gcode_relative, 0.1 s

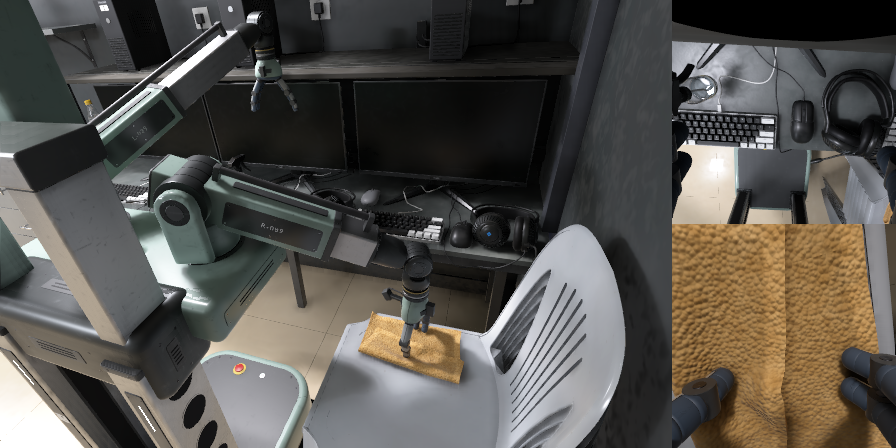R 167 -596 676, -3 1 -100, 98 -19 -3, 75, tips 0 -44 145, 12 48 146, -12 48 146. L 634 -44 1112, 0 0 -100, 0 -100 0, 126, tips 0 75 145, 12 -74 147, -12 -74 147. Camera -469 -697 1433, 77 34 -54, 34 -93 -9

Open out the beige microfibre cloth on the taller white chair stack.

T1 G91 G1 X-2.0 Y1.2 Z-0.1 A0.0 B0.0 C0.0 S80.7
